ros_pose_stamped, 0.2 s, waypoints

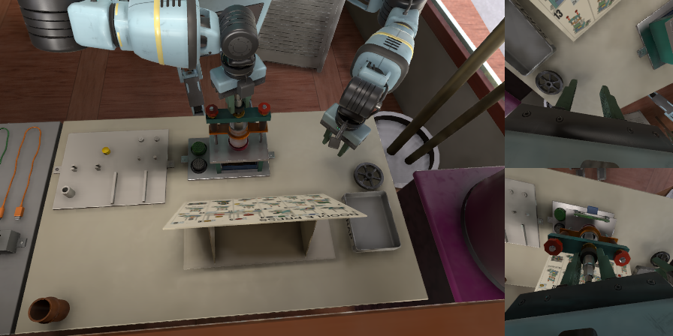R 440 -53 264, 0 0 -100, -15 99 0, 29. L 565 182 143, 0 0 -100, -90 -43 0, 43. Base. Camera 883 -199 866, -40 18 -90, 33 94 4
right_pose: {position: {x: 0.4397, y: -0.0533, z: 0.2636}, orientation: {x: -0.075, y: 0.997, z: -0.001, w: 0.002}}
right_gripper: {position: 0.0291}
left_pose: {position: {x: 0.5649, y: 0.1825, z: 0.1432}, orientation: {x: -0.845, y: 0.535, z: 0.001, w: 0.001}}
left_gripper: {position: 0.0433}
base: {forward: 0.0000, left: 0.0000, turn_left: 0.000}

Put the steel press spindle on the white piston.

right_pose: {position: {x: 0.4397, y: -0.0533, z: 0.2634}, orientation: {x: 0.318, y: 0.948, z: -0.002, w: 0.002}}
right_gripper: {position: 0.0012}
left_pose: {position: {x: 0.5645, y: 0.1823, z: 0.1437}, orientation: {x: -0.846, y: 0.534, z: -0.001, w: 0.003}}
base: {forward: 0.0002, left: -0.0001, turn_left: 0.000}
